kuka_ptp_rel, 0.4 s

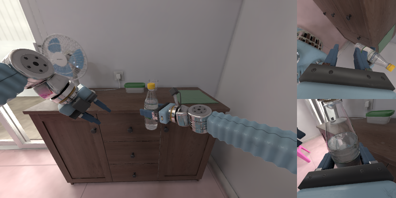R joints -69 -9 -39 116 53 15 101, 482 -10 860, 63 75 -19, 77 -64 0, 65. L joints 22 -14 32 87 11 80 -132, 397 167 886, 40 -44 -80, 53 -60 60, 45. Torso joints 162. Camera 64 -2 1100, 91 -2 -41, -2 -100 0

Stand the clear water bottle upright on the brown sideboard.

R: PTP_REL {A1 7.17, A2 12.89, A3 0.40, A4 -18.05, A5 1.32, A6 8.17, A7 5.36}
R: GRIP(54.6)
L: PTP_REL {A1 -0.40, A2 -1.45, A3 -3.69, A4 1.01, A5 2.88, A6 -0.43, A7 -3.41}
